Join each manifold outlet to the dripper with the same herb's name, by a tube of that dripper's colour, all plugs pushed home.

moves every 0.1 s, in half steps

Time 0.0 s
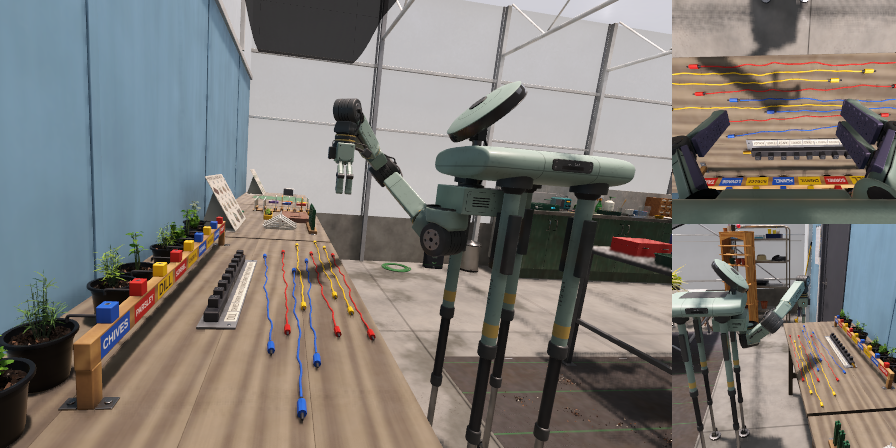C509 R504517517500600500511500401120e546498585

hold
R500494500
R500480500e500482500
R500464500e500464500
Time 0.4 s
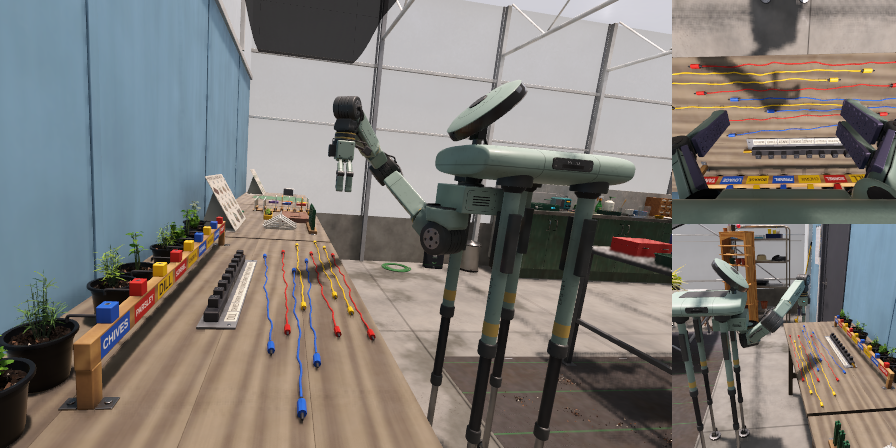C509 R504516517500600500511500401120e546497585

R500452500e500452500
R500450500e499452498
R500454500e500454500
R500466500e501462504
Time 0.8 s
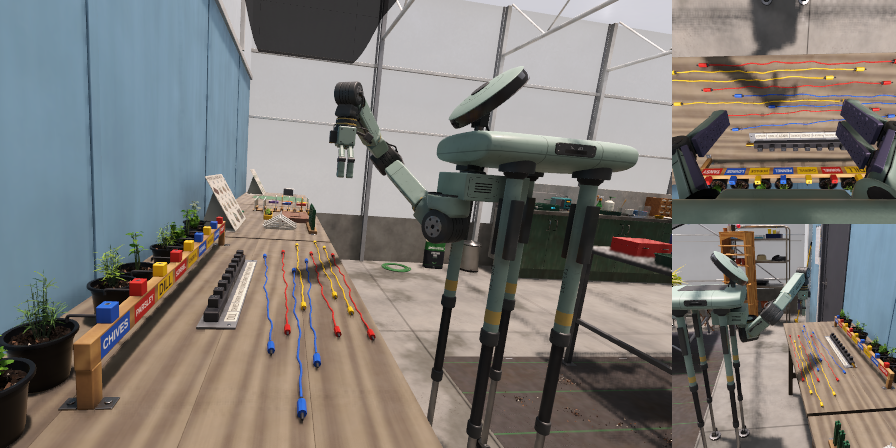C509 R504505517500600500511500401120e546487585

Re501478504
hold
hold
hold
hold
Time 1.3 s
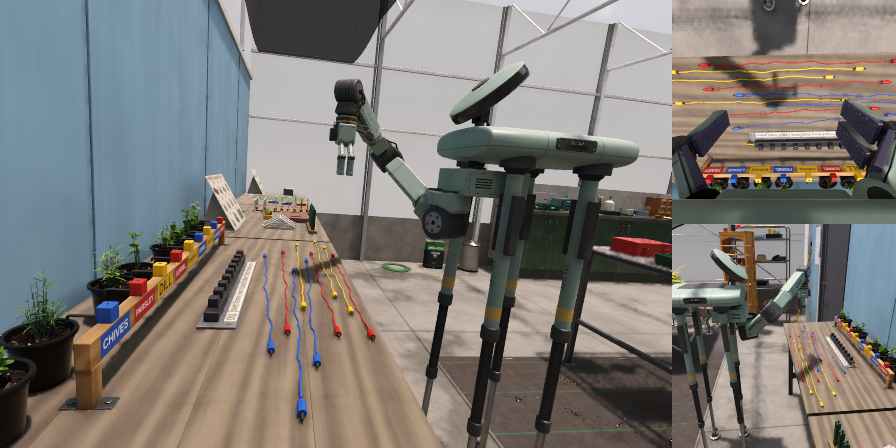C509 R504504517500600500511500401120e546485585

B501500500
B509504502
B521509504
B531514506
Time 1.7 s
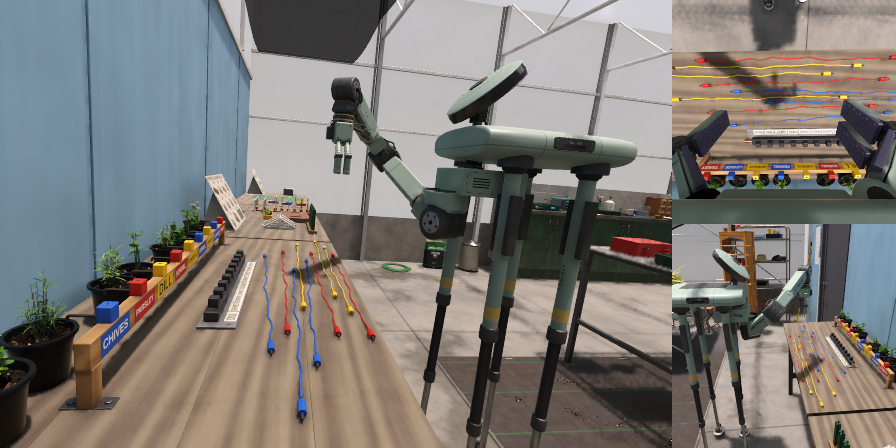C509 R501503515500600500511500401120e543485583

B530513505
B519509503
hold
hold
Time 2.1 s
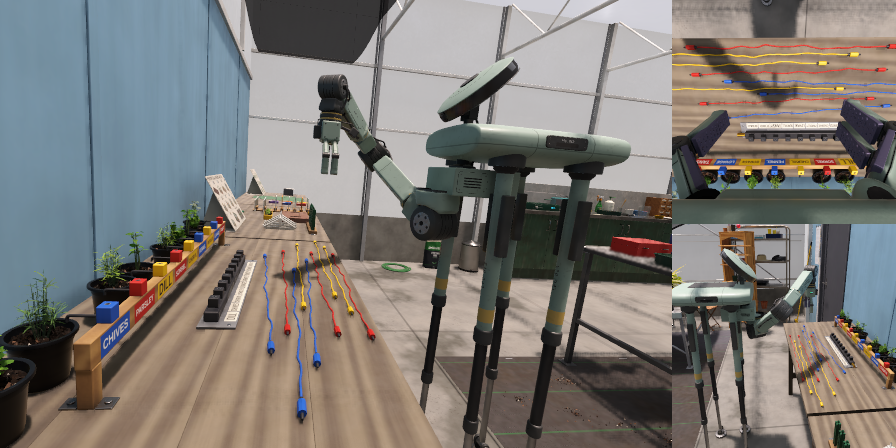C509 R493504508500600500512500401120e534485577

hold
hold
hold
hold
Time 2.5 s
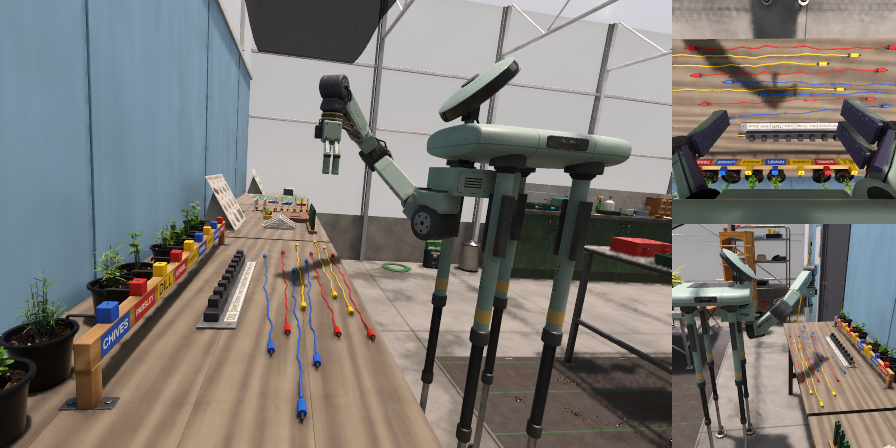C509 R493504509500600500512500401120e535485577

R496510525499502509460
R492522554498506518460
R490534589497512522460
R487542611497520522460e571558579
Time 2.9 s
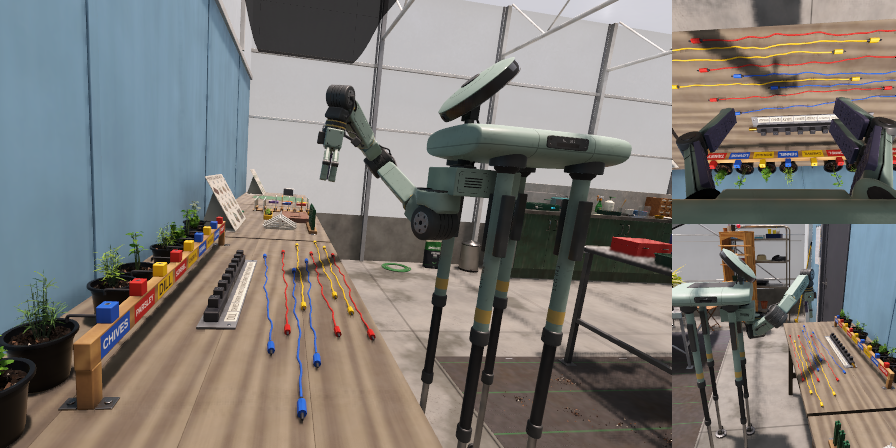C509 R492509522488599499506500400104e541490586

R485546624499526520460e600540572
R484544627500530513460e606528557
R485544629501534508460e590530544
R486546631501538504460e586524533
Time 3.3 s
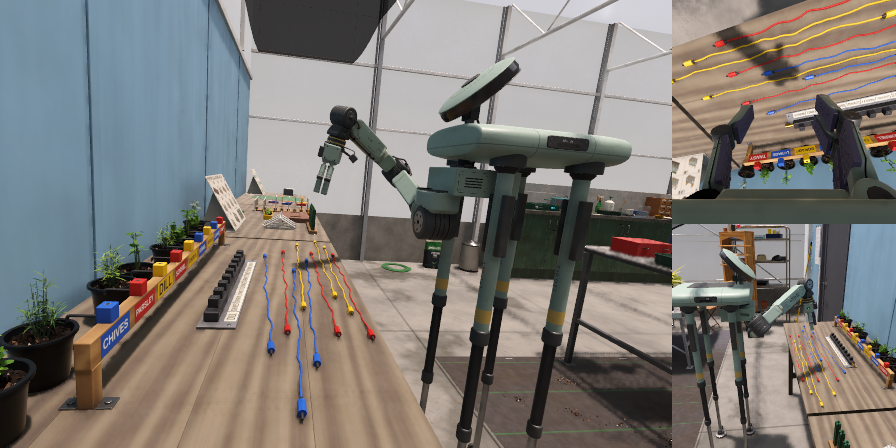C509 R489518548480598503484499401068e560499598

R487546628501540502460e581508519
R487544630501542497460e564506513
R486544631501544496466e543514512
R485544629498546494500e527518509
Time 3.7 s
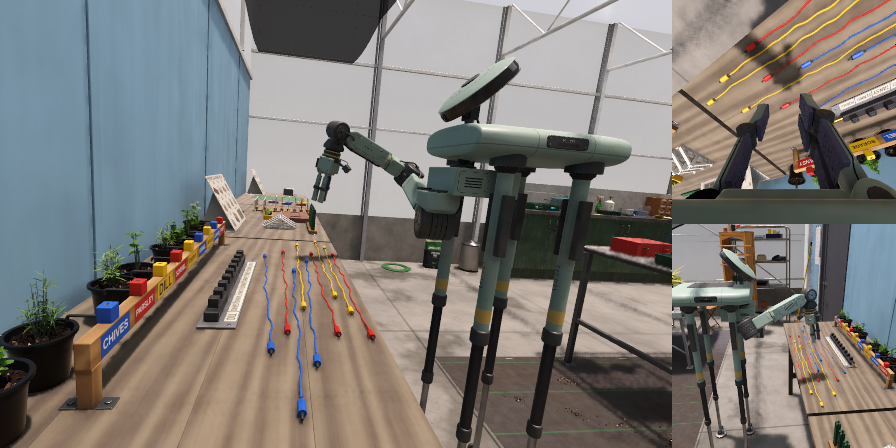C509 R487528575483598508455500411032e574502601

R486546631498548494500
R487544628495548493500
R485548629495552491500
R485550629493552492500
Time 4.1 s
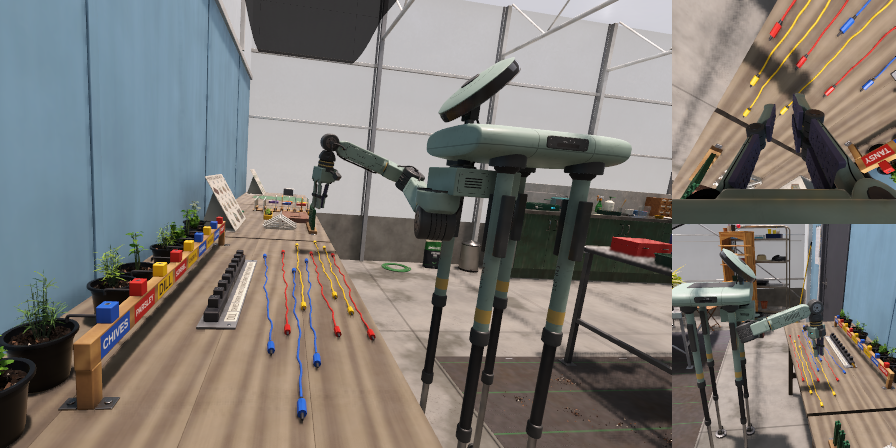C509 R485537601492599508427500432020e576506603

R485552629494552494500
R487552622494552494500
R486560620494554494500
R485570616494552496500
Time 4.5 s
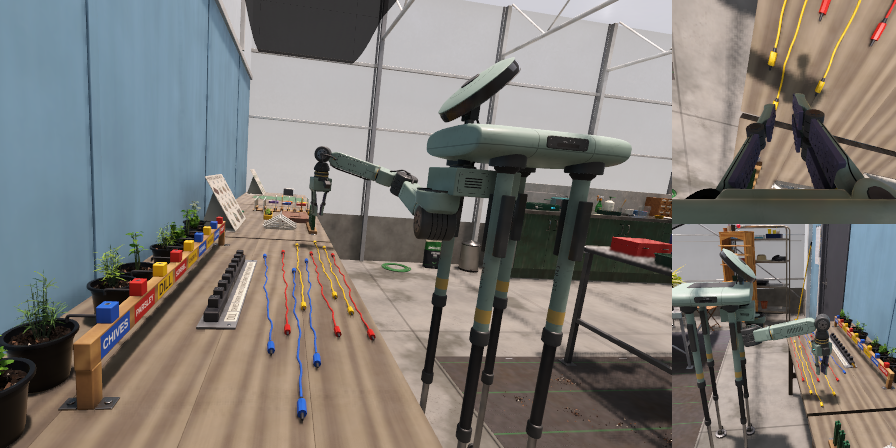C509 R484549627499600504407500462020e570511604

R486584603497546499500
R488594585498538501500
R491586552500524500500
R492570526503514501500
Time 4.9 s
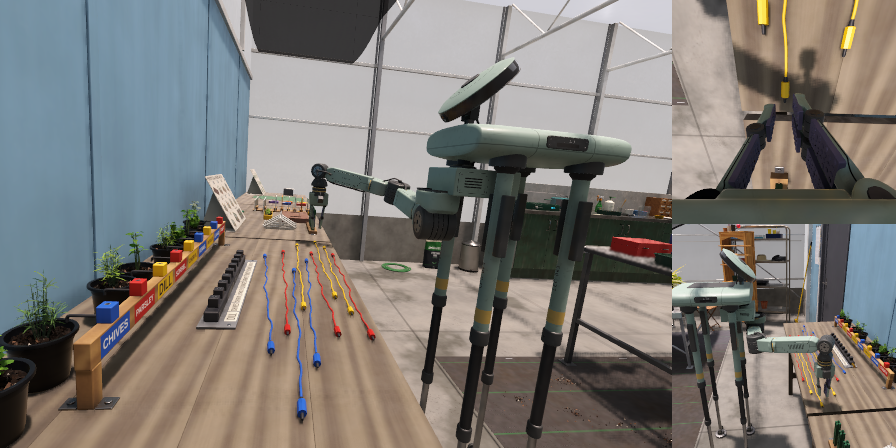C509 R483565641500600501401500484020e564519605

R494538506
hold
R500500500500500500500
hold
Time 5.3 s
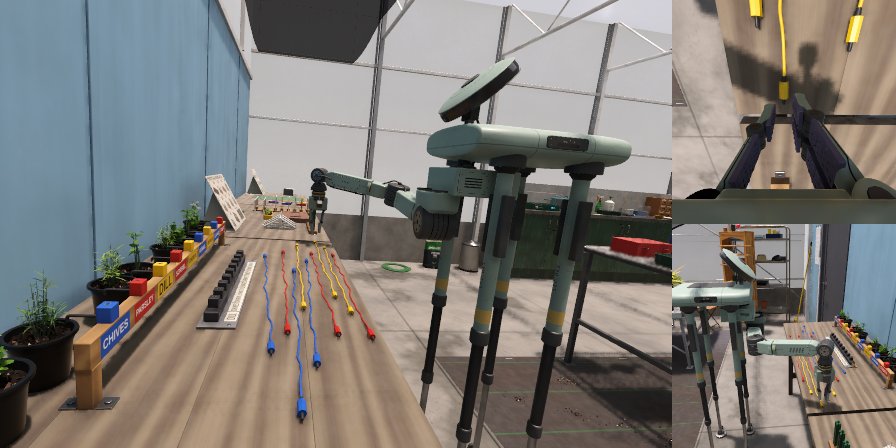C509 R482570642499600503401500486020e565522606

hold
R502534476
R507564455
R507568461
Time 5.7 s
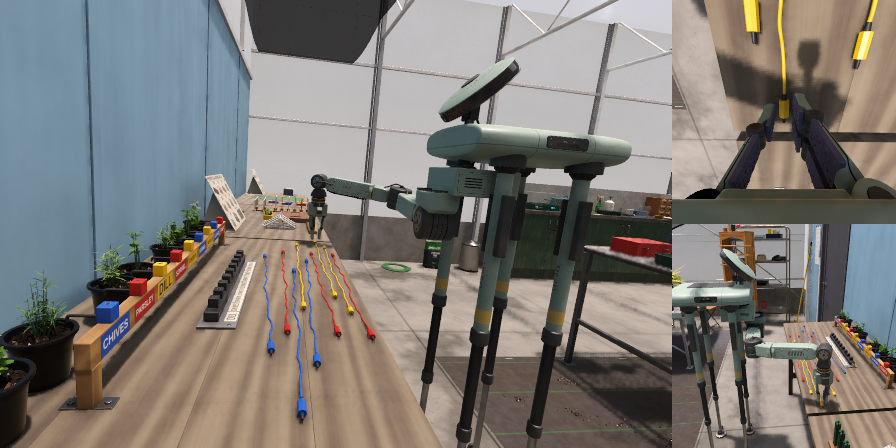C509 R483577638500600503401500486020e568525607

R501540485
R499522498
R500514500
R500506500
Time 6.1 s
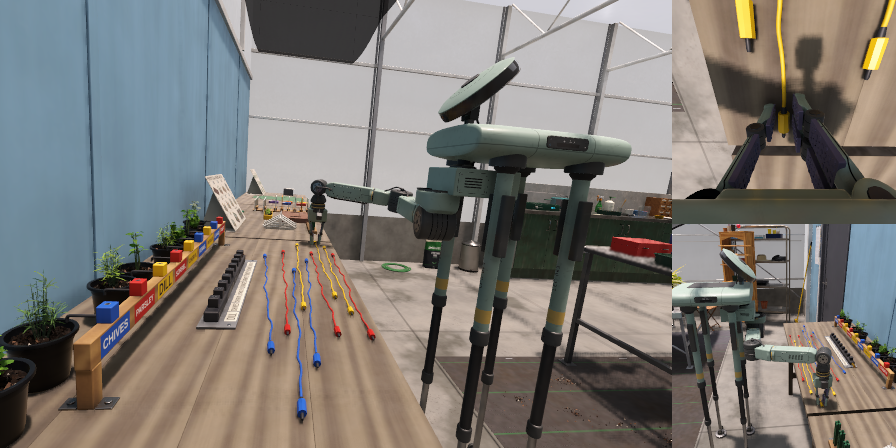C509 R483583636500600503401500486020e569528607

hold
R500500500500500500480
hold
hold
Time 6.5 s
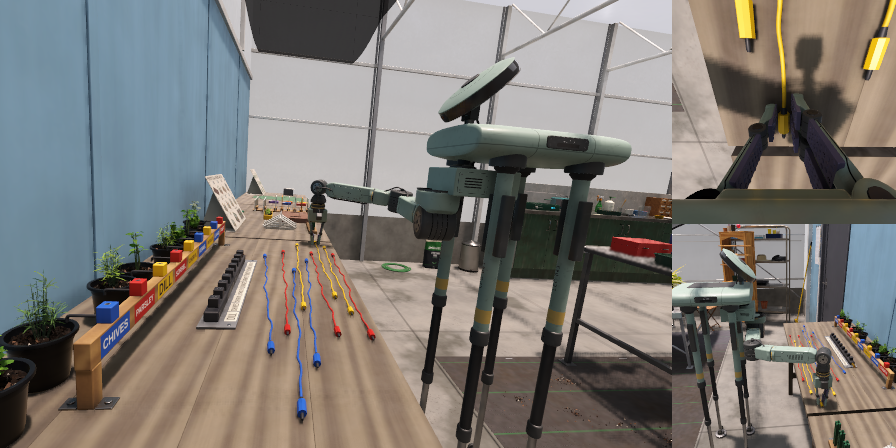C509 R483583636500600503401500486014e569528607

hold
hold
hold
hold
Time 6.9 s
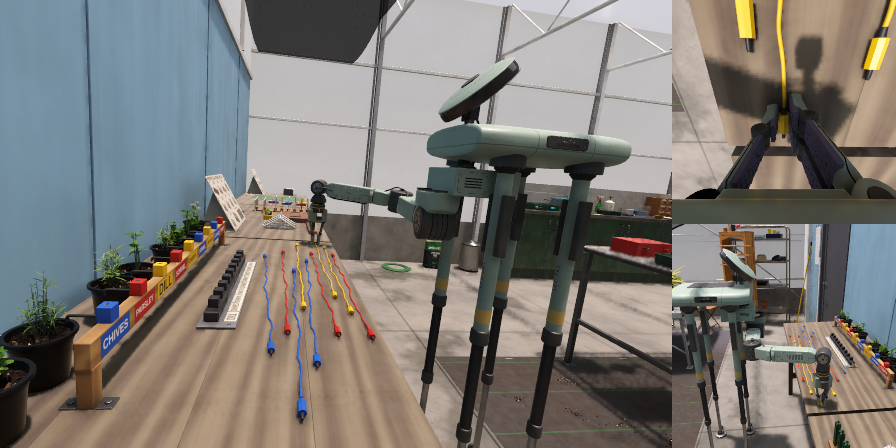C509 R483583636500600503401500486012e569528607

hold
hold
hold
R499472496497500499500
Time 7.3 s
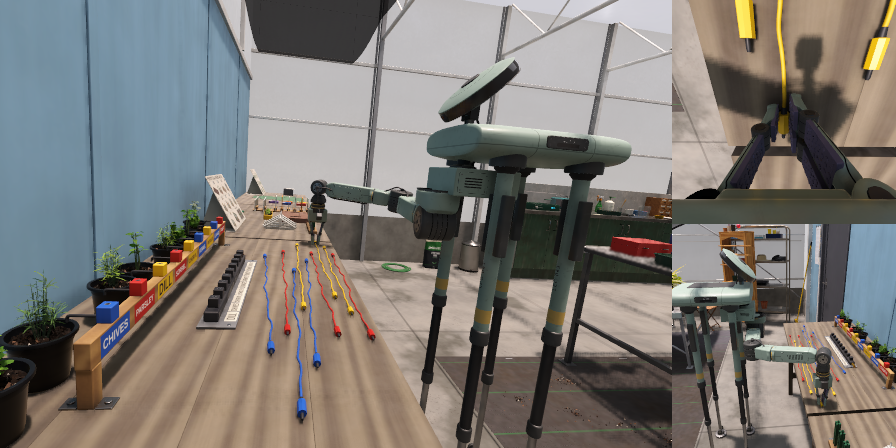C509 R483583636500600503401500486012e569528607

R498444488493500498500
R494414466482500498500
R493406439471502496500
R487408411457504494500e465448485
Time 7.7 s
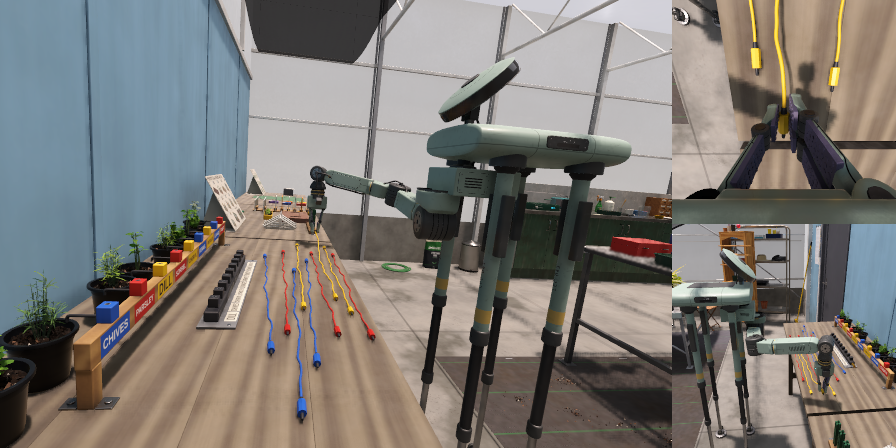C509 R482568630501600491401499487012e566522606

R484420391450506490500e465448481
R484434378446508492500e469462486
R481448371447508494500e482486492
R480456367445510494500e489504498
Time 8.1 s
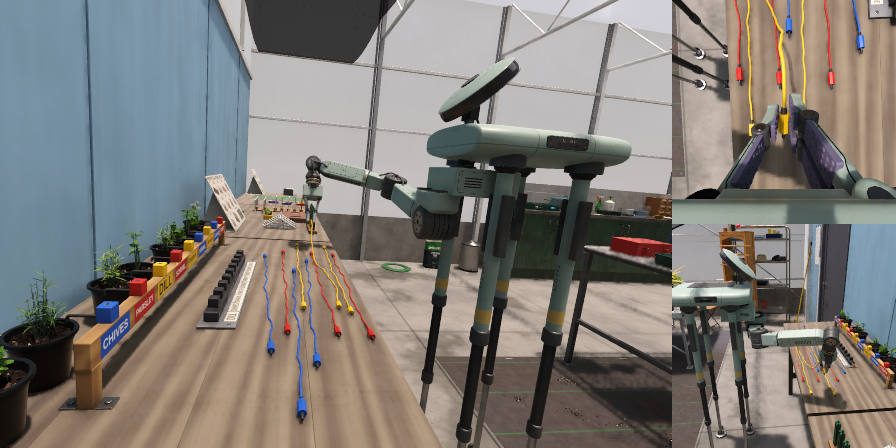C509 R477553603503589454400500492012e560514603

R480462367447512496500
R479466365450514497500
R480468363453516498500
R480472363453516500500e515542512
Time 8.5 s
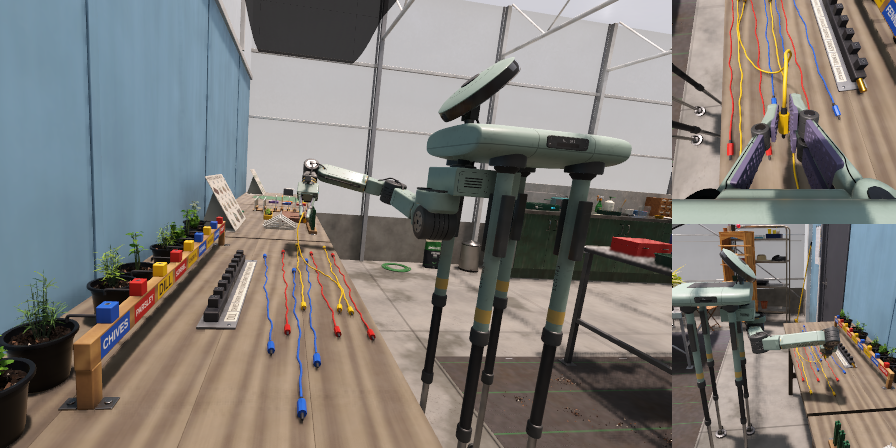C509 R473546579499571430400500501012e560519604

R478474361456518501500e517542511
R478478361458520502500e519546510
R478478363461520504500e516552509
R478480368463522505500e515552507
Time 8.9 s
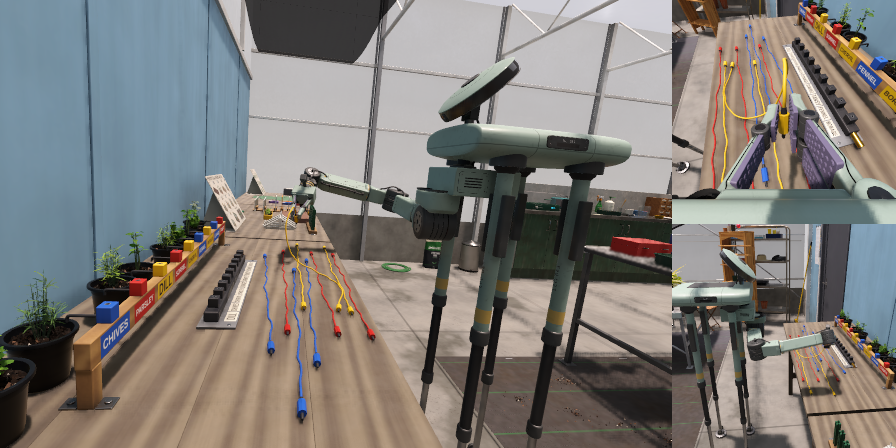C509 R468541551489549414401500513012e564528606

R477480366466522506500e510550505
R478484361467524508500e503546501
R476486362469526507500
R477488366473528508500
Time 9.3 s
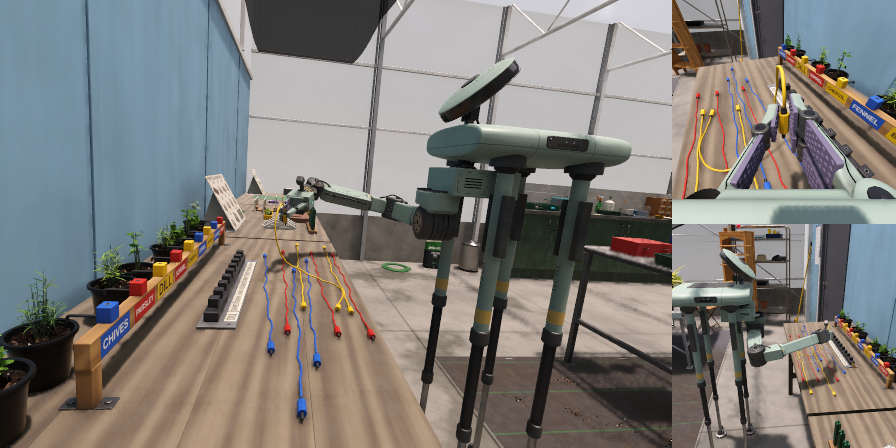C509 R462538523473528408404500528012e564536607

R477486366476528509500
R478490361477528508500
R474494365480530509500
R476496362482532509500
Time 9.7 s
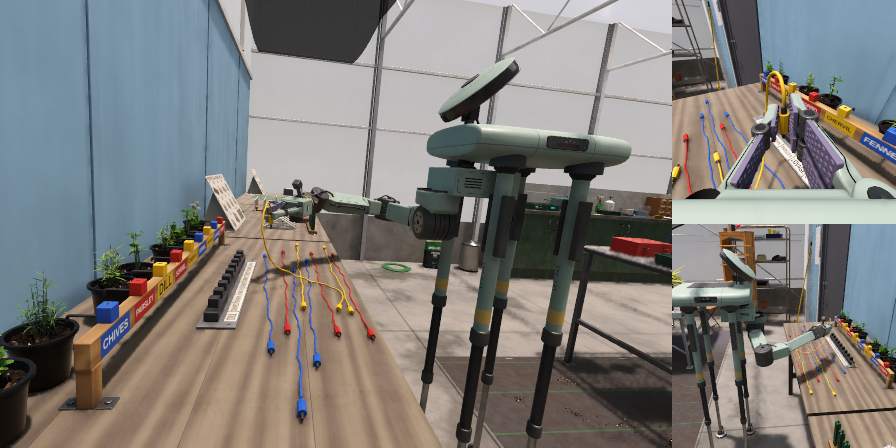C509 R456535493452511413413500549012e556537605

R477498366484534510500
R478502368486536509500e386374433
R476506364490538508500e363374398
R474516369493540505500e354396368
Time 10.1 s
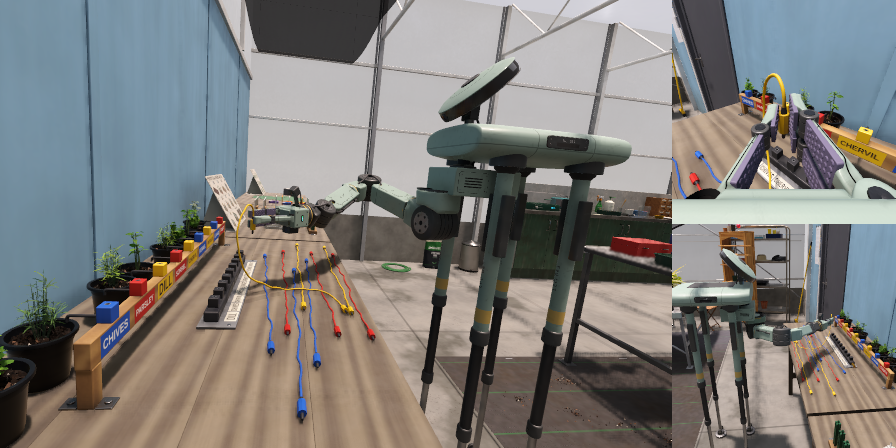C509 R450536465432501427427500568012e533516592

R473522373497542503500e353450353
R472538376499544503500e355502333
R472558387503544497500e374538333
R475584403505538496500e398558335
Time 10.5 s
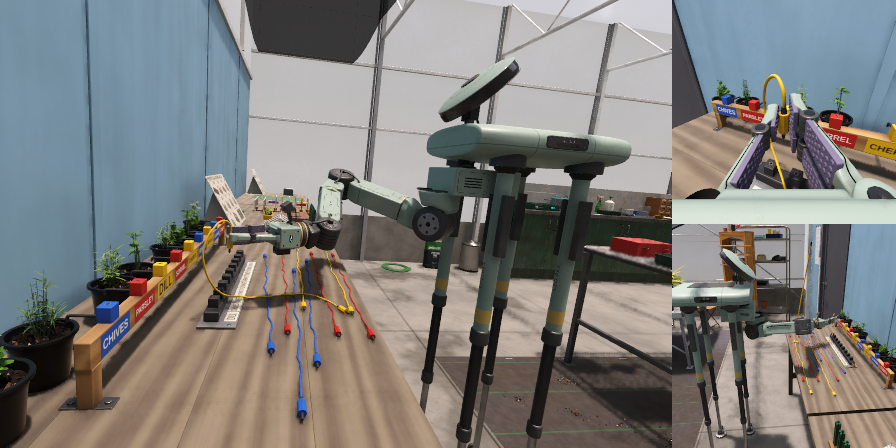C509 R444544441414500449449500586012e504513562

R478598427504532494500e428568366
R482594457503520497500e457566411
R489576481501510497500e479552454
R494542496
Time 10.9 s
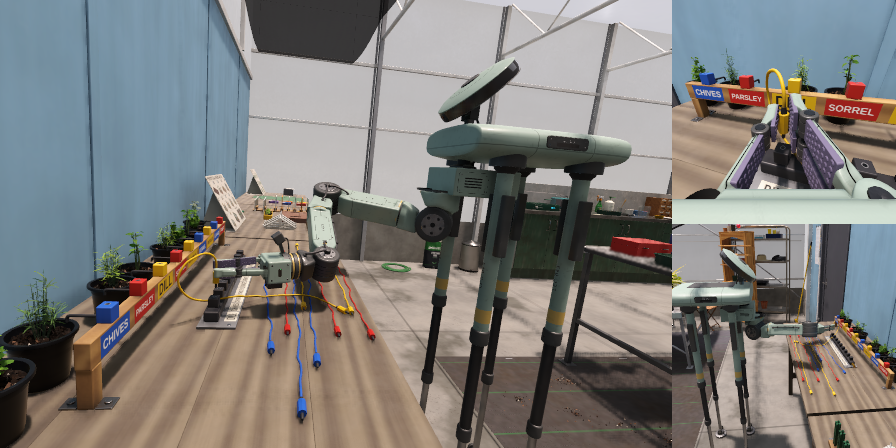C509 R440562433408502460460500592012e493525542

hold
R500502500
hold
hold
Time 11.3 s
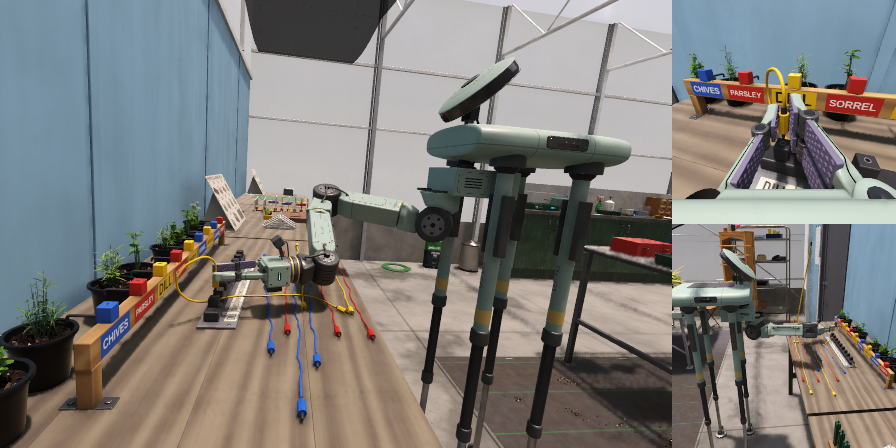C509 R440562433408503460460500592012e493527541

hold
hold
hold
hold
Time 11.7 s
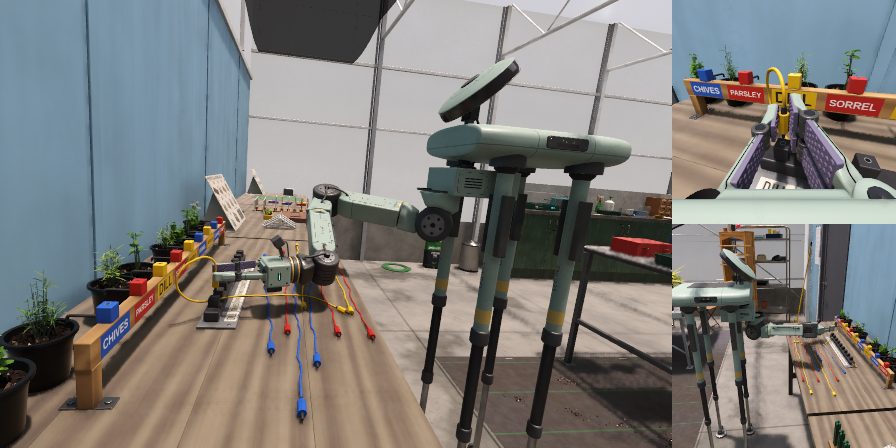C509 R440562433408503460460500592012e493527541

hold
hold
hold
hold
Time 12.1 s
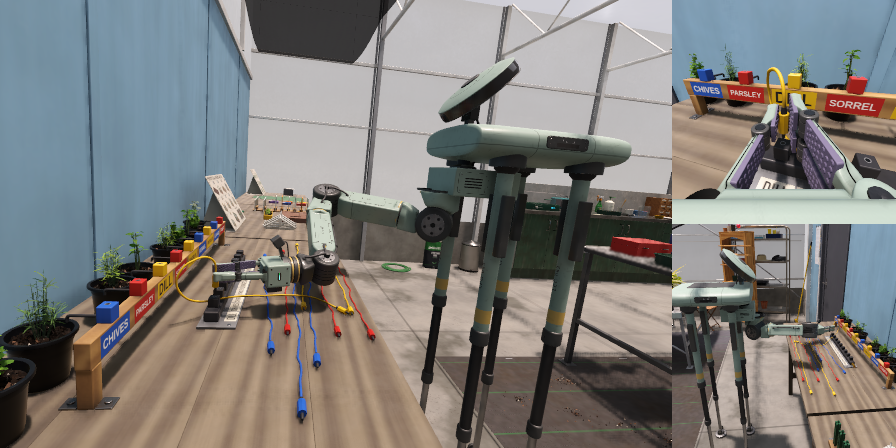C509 R440562433408503460460500592012e493527541

hold
hold
hold
hold
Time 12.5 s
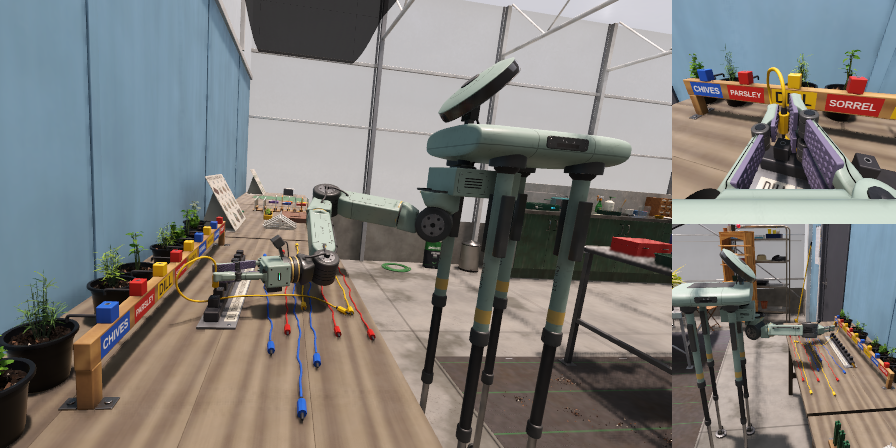C509 R440562433408503460460500592012e493527541

hold
R499504498502500499500
R497510497504500499500
R497516497
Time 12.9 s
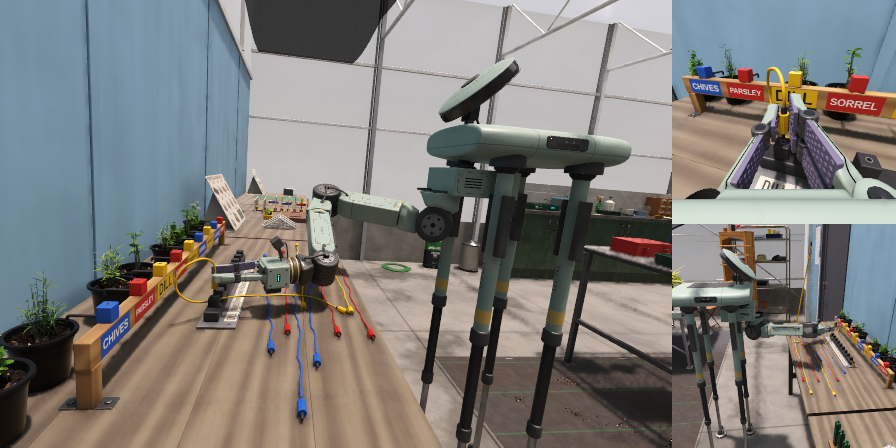C509 R440564433408504460460499592012e493527541

R499520498
R502524499
R500526500
R500528500502500499500
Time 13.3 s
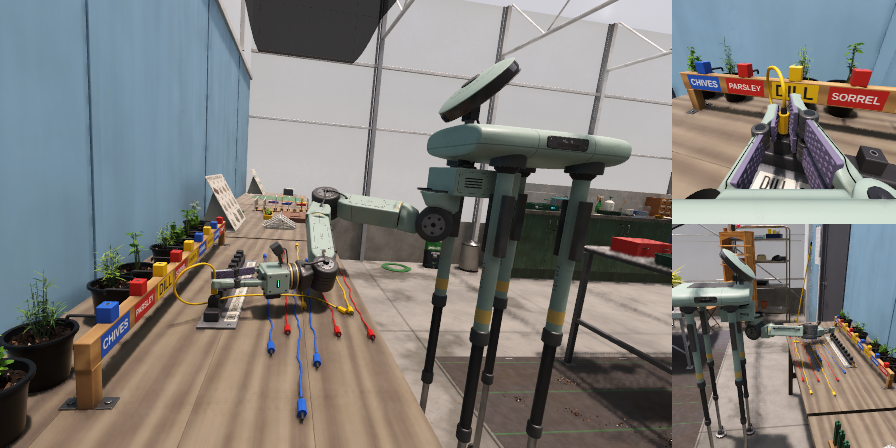C509 R440566433408502460460499592012e493530540

R500532500
R500534500
R498538501
R498542501
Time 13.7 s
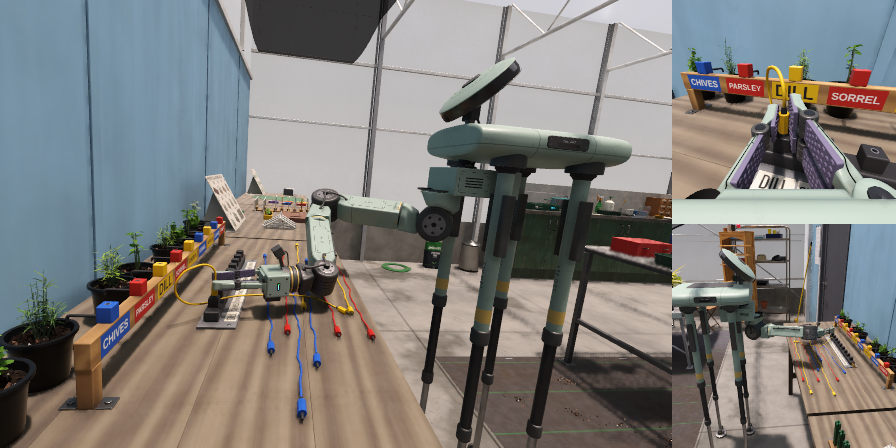C509 R440567433408499461461498592012e492531539

R498544501
hold
hold
hold
R498526501
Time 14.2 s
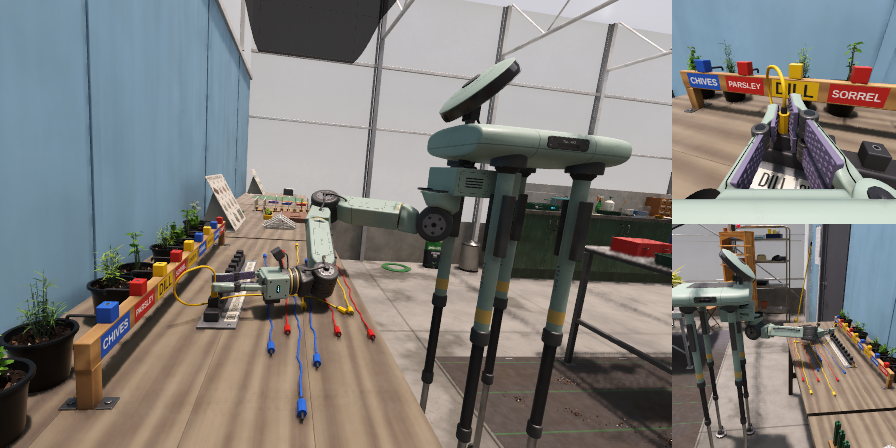C509 R440568433408499461461498592012e492532539

R498516501
R500504500
R500494500
R500492500
